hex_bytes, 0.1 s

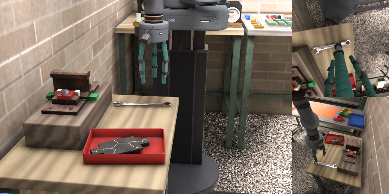R 23 410 1207, 0 100 0, 91 0 42, 69. Base. Camera 521, 0 37 93, 100 1 0

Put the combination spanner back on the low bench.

7DE8377A580080080071C800800800
